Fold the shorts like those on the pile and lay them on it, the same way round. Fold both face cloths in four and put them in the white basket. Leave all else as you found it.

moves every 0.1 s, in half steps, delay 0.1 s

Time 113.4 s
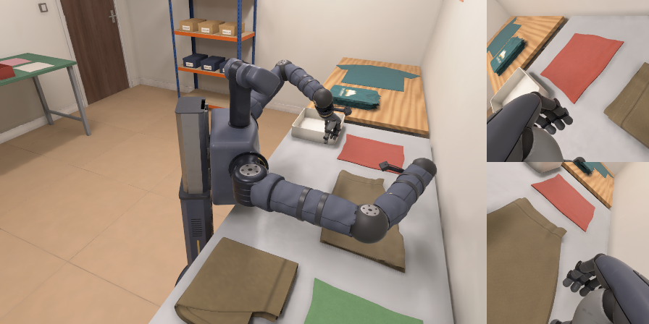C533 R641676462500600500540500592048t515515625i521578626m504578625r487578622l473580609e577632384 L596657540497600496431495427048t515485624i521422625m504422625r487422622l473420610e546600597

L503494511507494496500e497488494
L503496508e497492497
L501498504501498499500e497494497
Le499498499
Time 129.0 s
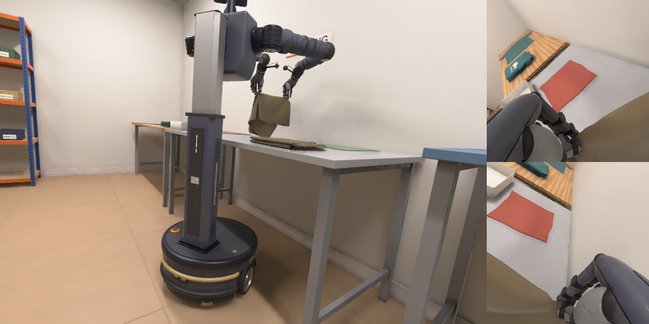C509 R571447668492600502470495595000t514535625i521549625m505551626r487547622l472549609e601398567 L521447652506600506530504405001t518464625i522448626m505449625r487453622l473451610e457376658

R506492499500524500500 L495492540502524500500
R506492499500524498500 L497490538502524500500e461508518
R506490499502522499500 L499490541502522499500
R504490499502522500500 L498492543502524499500
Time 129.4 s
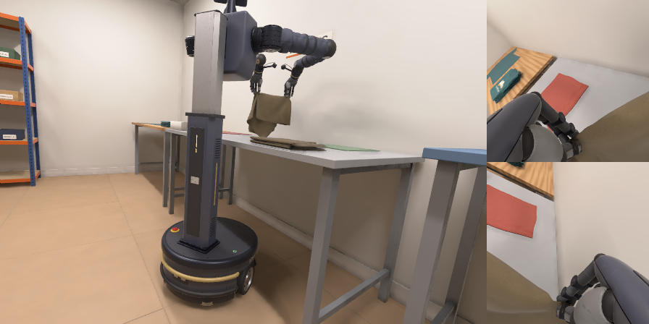C509 R573446668493600505487494599000t514535625i521549625m505551626r487547622l472549609e601395565 L521445661506600506513505401001t518464625i522448626m505449625r487453622l473451610e449376662

R502490499502524500500 L500490543502524500500
R503492497502524500500 L501490539502522500500
R501492496502524500500e498482500 L501490539502522499500
R500492498500522498500e497482503 L503490540502522499500
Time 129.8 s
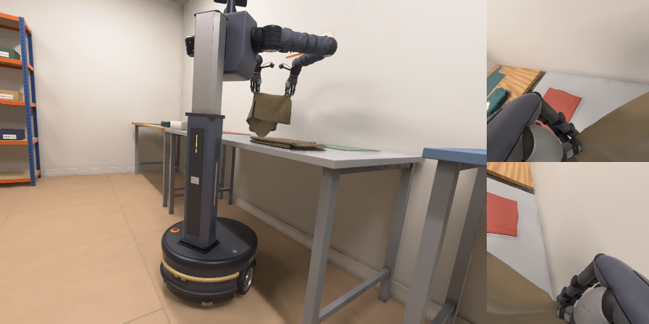C509 R573444668493599507505493600000t514535625i521549625m505551626r487547622l472549609e602393564 L521444670507600506495506400001t519464625i522448626m505449625r487453622l473451610e441377664

R498492500500522498500 L503490540502522499500
R498492500502520500500 L504492538500522498500
R499494498502520500500 L503494533500520500500
R499492498500518500500 L505492530502518499500
